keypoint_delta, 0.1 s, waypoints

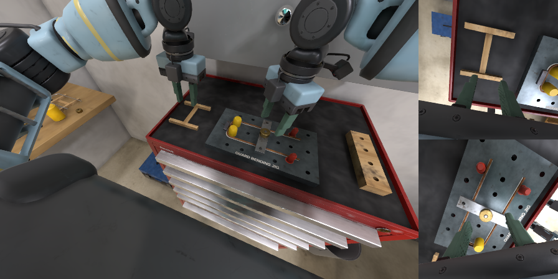R 165 251 266, 0 100 0, 26 0 -97, 60. L -68 249 361, 0 100 0, 91 0 -41, 38. Base. Camera 343, 0 77 63, 100 0 0

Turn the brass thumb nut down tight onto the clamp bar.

R523459466500500500501500500 L500499498501500503501500503
